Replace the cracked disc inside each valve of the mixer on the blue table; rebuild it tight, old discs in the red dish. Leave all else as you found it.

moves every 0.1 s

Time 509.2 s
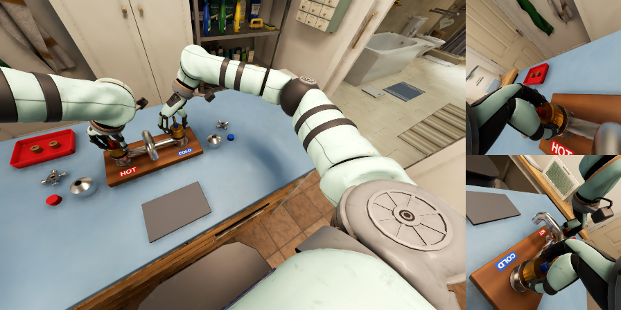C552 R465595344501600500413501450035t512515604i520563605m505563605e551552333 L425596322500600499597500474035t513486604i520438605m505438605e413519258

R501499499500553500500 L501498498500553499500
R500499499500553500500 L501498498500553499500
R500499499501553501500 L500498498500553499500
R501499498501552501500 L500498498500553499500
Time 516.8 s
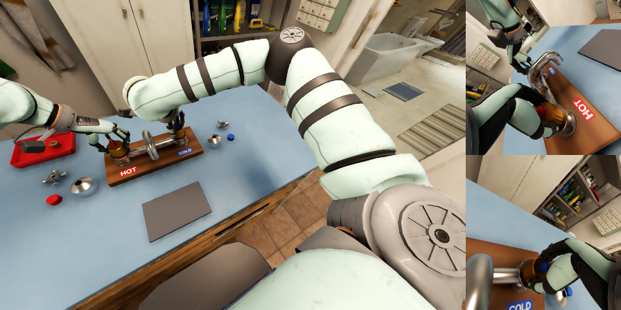C552 R465596344501600500525500597035t513516605i520563605m506563605e530529327 L425596322499600500414499449035t514484605i521437605m505436605e389547241

R501499498500545499500e452476471 L501499500500546499500e528519535
R502499498500536499500e454469463 L501499499500536500500t498486497i499510498m500509498e528518532
R501497499501522500500e470479472 L501499499500521500500
L501499499499508500500
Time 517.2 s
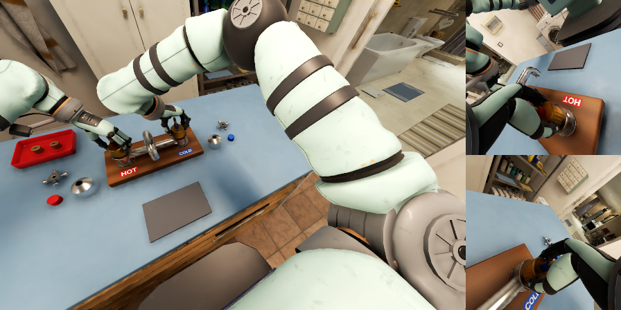C552 R465596345501600500571499570035t513516604i520563605m506563605e513518315 L425596322500600501400500500035t513483604i521437605m505436605e398554252

hold
hold
Rt500513498i499494500m499494499 Lt499489498i499508499m500507499
Rt500505500i500498500m500497500 Lt499496500i499503500m500503500e504506503
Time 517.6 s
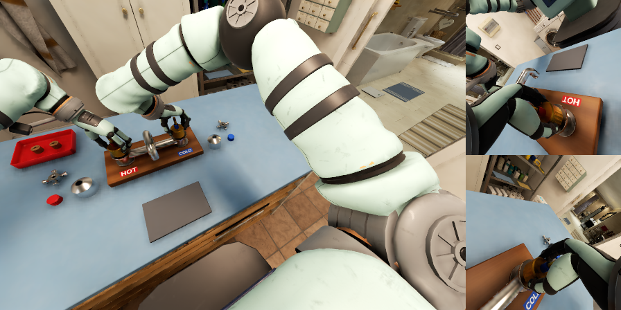C552 R465596345501600500572499570035t513516605i520563605m506564605e513518314 L425596322500600500400500502035t513483604i521437605m505436605e399554253

Rt500499500i500501500m500501500 L501499499500499500500t500501500i500499500m500499500
R501498499500496500500t500499500 L501499499499496500500t500501500i500499500
R501498499500482500500t500498500i500502500m500502500 L501499499499482500500t500502500i500498500m500498500e491507489
R502499499500467500500t500498500i500502500m500502500 L501499499500466500500t500502500i500498500m500498500
